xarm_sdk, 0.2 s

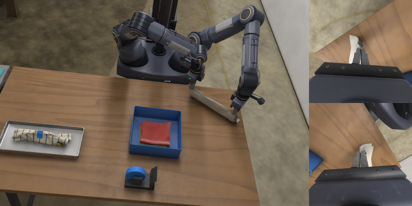R 296 177 90, -6 4 -100, -82 57 7, 3. L 443 388 90, -6 4 -100, 82 -57 -7, 3. Base. Camera 1533 -121 1248, -68 7 -73, -3 99 12
right.set_servo_cartesian([296.2, 177.0, 90.4, 175.8, -0.1, -124.8])
right.set_gripper_position(22)
left.set_servo_cartesian([443.4, 388.3, 89.5, -175.9, 0.1, 55.2])
left.set_gripper_position(26)
base.move(0.0, 0.0, 0.0)

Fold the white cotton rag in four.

right.set_servo_cartesian([310.7, 167.1, 73.6, 174.8, -0.1, -124.8])
right.set_gripper_position(26)
left.set_servo_cartesian([457.9, 378.4, 73.4, -174.9, 0.1, 55.2])
left.set_gripper_position(34)
base.move(0.0, 0.2, 0.0)
